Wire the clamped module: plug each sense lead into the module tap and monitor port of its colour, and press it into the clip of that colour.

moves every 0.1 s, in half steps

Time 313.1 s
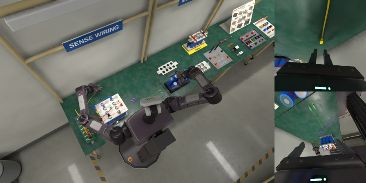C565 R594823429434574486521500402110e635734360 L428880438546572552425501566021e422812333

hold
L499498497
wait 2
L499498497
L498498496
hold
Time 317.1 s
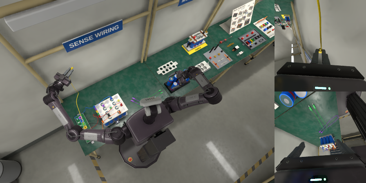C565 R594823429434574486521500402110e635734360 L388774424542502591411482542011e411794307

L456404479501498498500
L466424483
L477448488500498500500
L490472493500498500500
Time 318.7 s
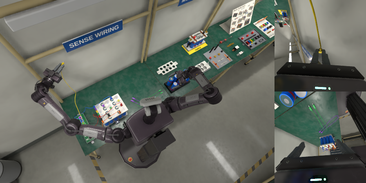C565 R594823429434574486521500402110e635734360 L380757420541502591410482541011e411779313

B492498511
B481494526
B469489542
B460485555
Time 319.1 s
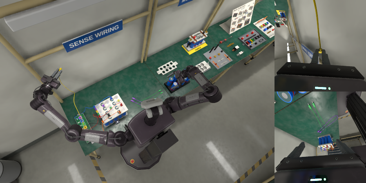C565 R591823428436574481528500404110e637734361 L377757404535502594408483534011e418779298

B454483563
B452482566
B454483564
B461485556
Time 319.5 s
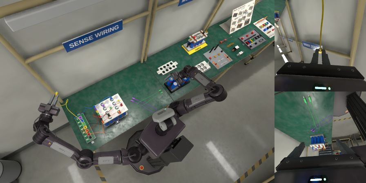C565 R587823421440574469546500411110e645734367 L383756356515502599403482515011e442779262

B470489544
B480493528
B492497512
hold
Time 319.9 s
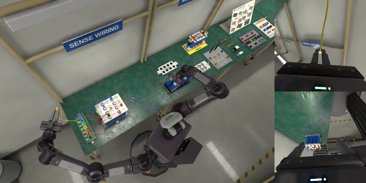C565 R585823419443574464554500416110e648735371 L389756335506502600402482506011e455778247

hold
hold
hold
hold
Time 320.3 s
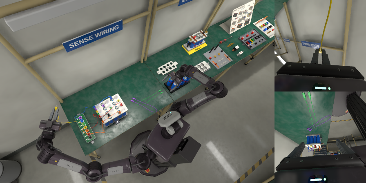C565 R584823420444574464554500416110e647734370 L387757337506502600402483507011e455779247

hold
hold
hold
hold
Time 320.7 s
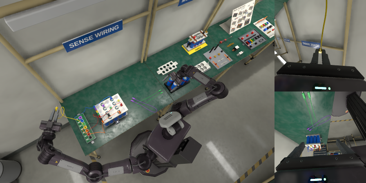C565 R584823420443574464554500416110e647734370 L387757336506502600402483506011e455779247

hold
hold
hold
hold
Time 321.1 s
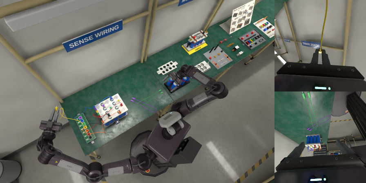C565 R585823420443574464554500416110e647734370 L388757336506502600402482506011e455779247

hold
hold
L509522501496506507500
L514548504489514514500
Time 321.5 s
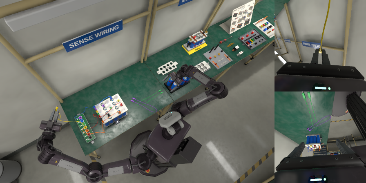C565 R584823420443574464554500416110e647734370 L388759336508503600402481508011e455778247

L517568506485520519500
L520582506482522524500
L521598504477526528500
L522610502475528531500
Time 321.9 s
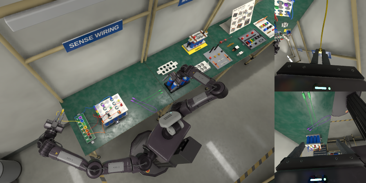C565 R584823420444574464554500416110e647734370 L391777338523519595410467528011e455771253

L524620504473532535500
L526634505470534535500
L526638505469534537500
L529634507470534535500
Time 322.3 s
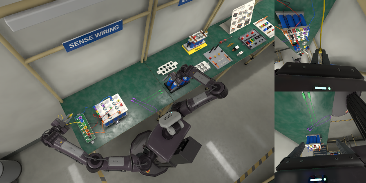C565 R584823420443574464554500416110e647734370 L395801339535543583428455553011e455770261

L537622512475528531500e498508537
L559606531483520522500e496514507
L578588546491512511500e495522475
L584568550495504504500
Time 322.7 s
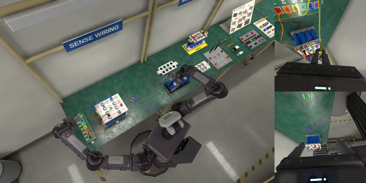C565 R584823420443574464554500416110e647734370 L408829346540563567451453573011e454772261

L583550549
L577538547
L571532546
L569528545
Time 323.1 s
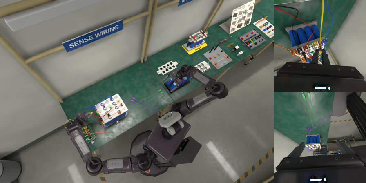C565 R585823420443574464554500416110e647734370 L425839357539564566451453574011e454779255

L567526541
L557528534
L546530528
L541526524
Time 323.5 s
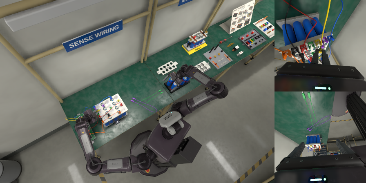C565 R585823420443574464554500416110e647734370 L437845365539564567451453574011e453784255

L544514524502502504500
L552494526502506516500
L557478525503512528500
L555472519504518545500e502464501
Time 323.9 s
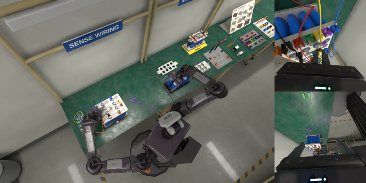C565 R584823420444574464554500416110e647734370 L448845371535567566460447575011e453784255

L548476510505524558500e503456499
L547474509506526564500
L547474509506526564500
L547476509504528564500
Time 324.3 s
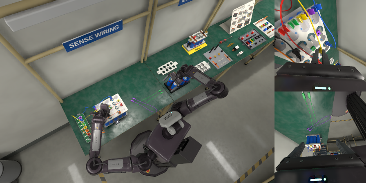C565 R585823420443574464554500416110e647734370 L459840374514575564502435576011e454775255

L546474510501528565500
L546474510498528563500
L547476509493528562500e513446554
L548476507490528563500e520438565
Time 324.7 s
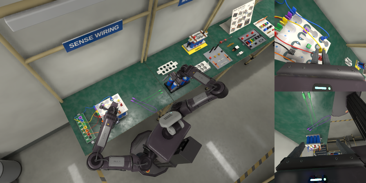C565 R585823420443574464554500416110e647734370 L469835377490578562548449571011e456765263

L545474508489528562500
L541476507487526556500
L536478507489522550500
L532482506492518542500
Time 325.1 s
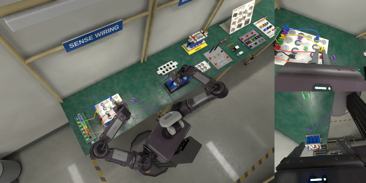C565 R585823420443574464554500416110e647734370 L478830379469574560577483562011e462753278

L524488504494514532500
L516498501496510521500
L510506499497506512500
L504506498498502506500
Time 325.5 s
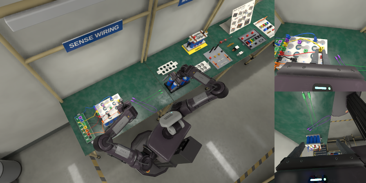C565 R585823420443574464554500416110e647734370 L482829380461570560583500555011e467749286

L502502497
hold
hold
hold
hold
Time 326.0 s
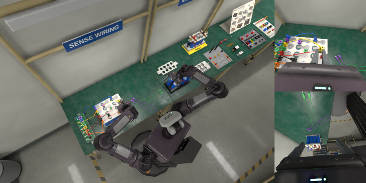C565 R585823420443574464554500416110e647734370 L482830380460570560583500555011e467749286

L498498496
L496498495
hold
hold
hold
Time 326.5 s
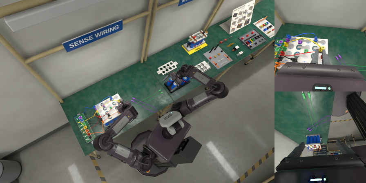C565 R585823420443574464554500416110e647734370 L481830380460570560583500555011e467749286

L496498521
L489498543e510504528
L486504555e512508536
L488512552501500498500e509514537
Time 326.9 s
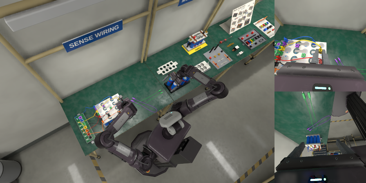C565 R585823420443574464554500416110e647735370 L479830388460570559583500555011e468750291

L492532531
L497550508
L500556496
L500550496
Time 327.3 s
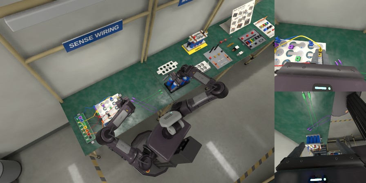C565 R585823420443574464554500416110e647734370 L478840392461570560583499555011e468756296

L499538497
L501526498
L501522498
L501524498
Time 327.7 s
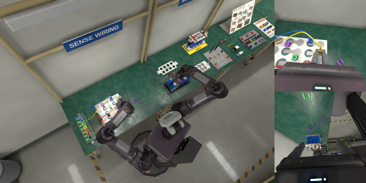C565 R585823420443574464554500416110e647734370 L478846393460570560583500555011e467760298

L500530496
L499536497
L499536497
hold
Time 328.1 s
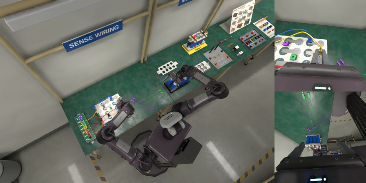C565 R585823420443574464554500416110e647734371 L478848393459568562583499555011e467762299

hold
L499524494
L500512496e506496506
L500498496
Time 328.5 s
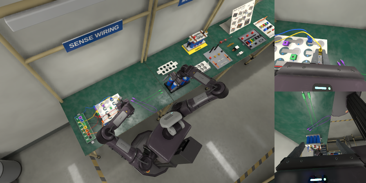C565 R585823420443574464554500416110e647735371 L478848393460568561583499555011e467761299

L502496497
hold
hold
hold
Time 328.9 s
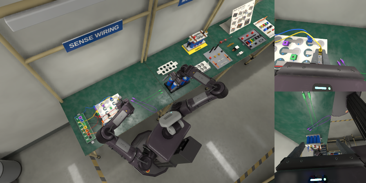C565 R585823420443574464554500416110e647735370 L478848393461570560583499555011e467760299

L502498497
L502500497500500500510
L502500497500500500507
hold
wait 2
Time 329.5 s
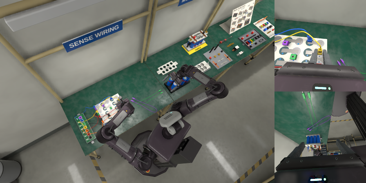C565 R585823420443574464554500416110e647734370 L479849393461570560583500555018e468760299

hold
L500496493
L508476481501498498500
L510454466503498495500
L490442449510492485500
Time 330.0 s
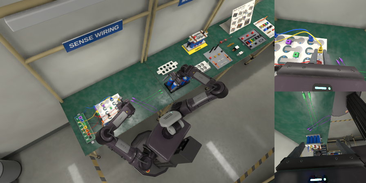C565 R585823420443574464554500416110e647734370 L480844389462570560583498556018e467757295

L462442437518486471500
L429456440526482460500
L403474447530480450500e461546336
L396482452530476446500
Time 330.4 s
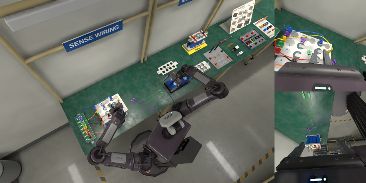C565 R584823420443574464554500416110e647734370 L466834377473568568570465563018e457761264

L398482455529472445500
L411486464519466445500
L426492474509462446500
L450500489496460447500
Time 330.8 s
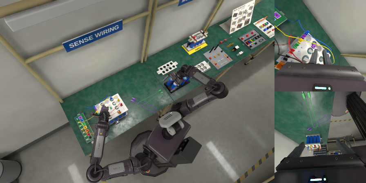C565 R585823420443574464554500416110e647734371 L446832369483567573531434568018e457771245

L469506499484458447500e495484544
L484508506478458450500e495474566
L490508508474458452500
L492508509472456455500
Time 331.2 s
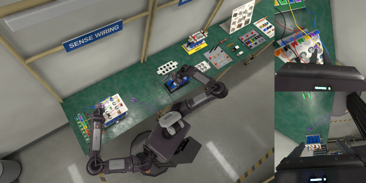C565 R585823420443574464554500416110e647735370 L441833370492582557482442580018e456767256

L492510509469452459500
L492508509469450463500
L491508506467450467500
L491506506468452472500
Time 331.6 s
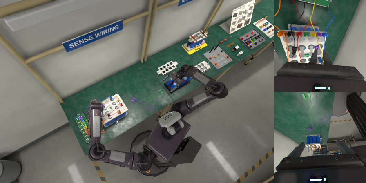C565 R585823420443574464554500416110e647735370 L439836373501594534440473575018e458764276

L494508506471456474500e531490596
L495514504475464479500e535490587
L495518504482472484500e532498573
L501530503489484491500e520508546
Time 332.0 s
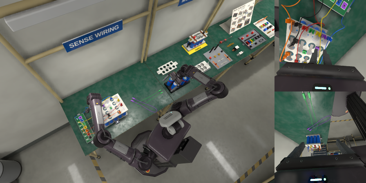C565 R585823420443574464554500416110e647734370 L438839375510598517418498558018e464763294

L502538501497494498500e506516523
L501528498500498500500e500516512
Le500506504
hold
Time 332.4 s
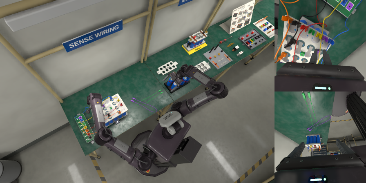C565 R584823420443574464554500416110e647734370 L438844375510598516416500555018e464765297

hold
L503514499
L503528502
L505534503
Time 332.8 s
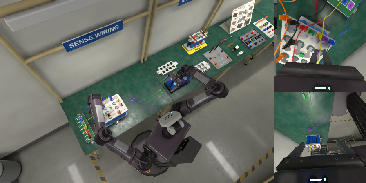C565 R585823420443574464554500416110e647734370 L438848376510598516417500555018e464766297

L503528502501502498500
L504524500
L504522500
L503512499
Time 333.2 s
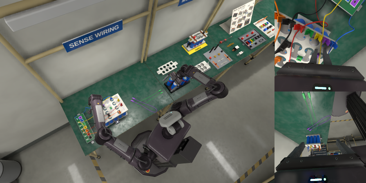C565 R585823420443574464554500416110e647734370 L439853377511598516417500556018e464770298

hold
L502500497
L502500497500500500497
L501500498500500500496
hold
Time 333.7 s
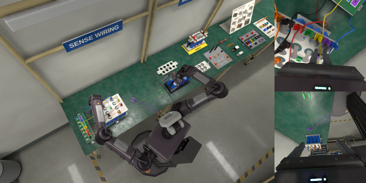C565 R585823420443574464554500416110e647734370 L439854377511598516417501556018e464770298

hold
hold
L500498496502500501497
hold
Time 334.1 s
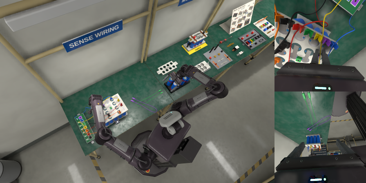C565 R585823420443574464554500416110e647734370 L439854377511598516417500556011e464770298

L500498496500498500497
hold
L501500498500500500497
hold
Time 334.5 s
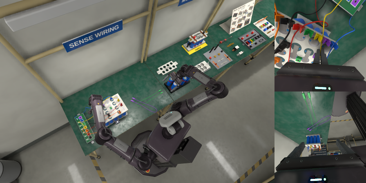C565 R585823420443574464554500416110e647734370 L439854377511598516417500555002e464770298

hold
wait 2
L500478496501506506509
L500456496502514511500
L500438496504520517500
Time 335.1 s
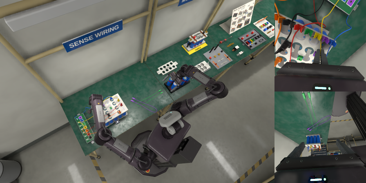C565 R584823420443574464554500416110e647734370 L439850377508598516420496560003e464767297

L500434493504522519509
L496452476504524519500
L493478460501526520500
L490506449501524520500e489480447
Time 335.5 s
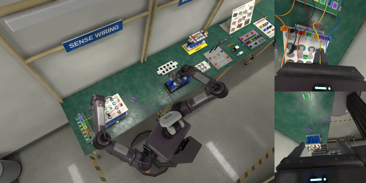C565 R585823420443574464554500416110e647734370 L438840373496598518434483573003e463759288

L489526450502522518500
L494538465500516514500
L498540484501512510500
L501538498
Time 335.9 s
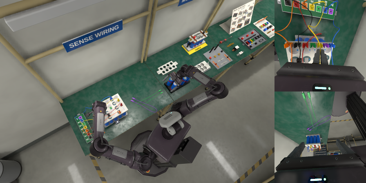C565 R585823420443574464554500416110e647734370 L437846365488597520445477580003e460759281

L504532505
L501532510500500500500
L497538515501500498513
hold
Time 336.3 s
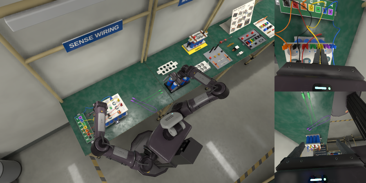C565 R585823419443574464554501416110e647734371 L437848366485597520447475581003e460760283

L496538514
hold
hold
hold
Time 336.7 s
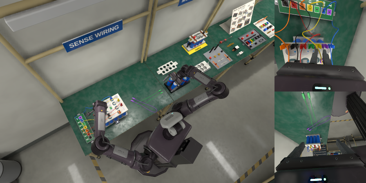C565 R585823420443574464554500416110e647735371 L436848367485597519447475581016e461760284

L503538507
L503514507502500494500
L503490507502496494503
L502468504503480492500
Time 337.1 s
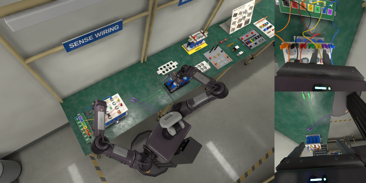C565 R584823420444574464554500416110e647735371 L436848368487597518445477581016e461760284

L500456496504460491500
L502466489503446488500
L499486487500440486500e504504519
L497498491498436484500e505508525
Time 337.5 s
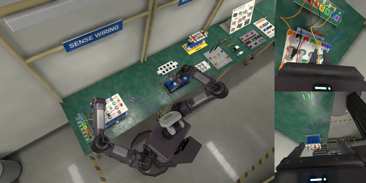C565 R585823420443574464554500416110e647734370 L436841367489598515418483555019e462759285

L495500492498434484500e504510524
L497500493497434486500e509502523
L497498491498436489500
L498496489497436491500e513496525
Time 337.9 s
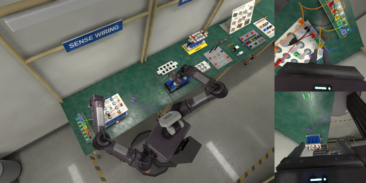C565 R585823420443574464554500416110e647734370 L434842366493599508401493508019e463760290

L498498489495436490500e518490528
L497496491495440492500e515494531
L497500493494446494500e511504526
L499500494496456495500
